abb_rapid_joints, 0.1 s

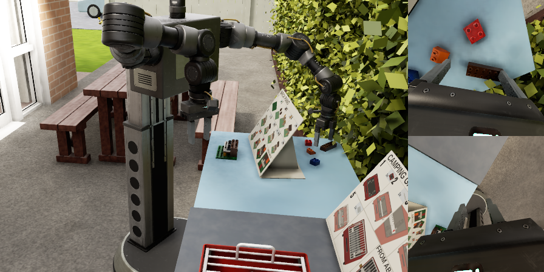R joints 120 47 -117 136 -73 12 12, 394 -300 318, 0 0 -100, -28 -96 0, 46. L joints 80 53 -125 65 -48 11 95, 501 562 43, 0 0 -100, 23 97 0, 110. Torso joints 788. Base. Camera 1056 -1180 804, -54 74 -40, 80 60 3
T_ROB_R: MoveAbsJ [120.4,46.7,-116.7,135.7,-72.9,11.5,12.1], vmax, fine, tool0;
T_ROB_R: g_MoveTo 46.2;
T_ROB_L: MoveAbsJ [80.0,52.6,-124.5,64.7,-48.5,11.0,95.1], vmax, fine, tool0;
T_ROB_L: g_MoveTo 110.0;
Set_torso [787.7];
Set_base [0.0,0.0,0.0];

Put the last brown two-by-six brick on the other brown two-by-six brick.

T_ROB_L: MoveAbsJ [79.2,50.5,-124.9,58.9,-48.3,14.3,93.0], vmax, fine, tool0;
